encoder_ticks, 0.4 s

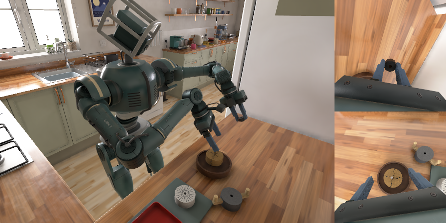R joints 73 9 -68 103 -133 96 58, 479 66 140, 50 22 -84, 40 -92 0, 96. L joints 88 65 -79 122 -115 83 154, 489 277 161, 55 6 -83, 83 10 55, 29. Torso joints 426. Base. Camera 738 -527 596, -59 66 -47, 74 67 0
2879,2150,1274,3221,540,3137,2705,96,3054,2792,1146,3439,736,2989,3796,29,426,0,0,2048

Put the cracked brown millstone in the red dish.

2825,2165,1225,3217,484,3080,2712,86,3054,2792,1146,3439,736,2989,3796,0,426,0,0,2048
